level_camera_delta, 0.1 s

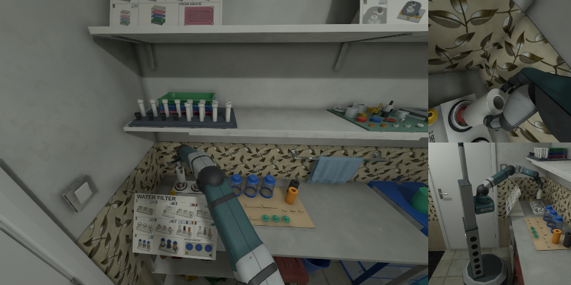R -231 644 747, 1 100 0, -46 1 89, 32, tips 15 14 124, 16 78 125, 6 45 63. Base. Camera 847, 0 50 86, 100 0 0

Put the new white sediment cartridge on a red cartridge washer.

R489513498500499501485t501516497i501483497m500500500 B500500500
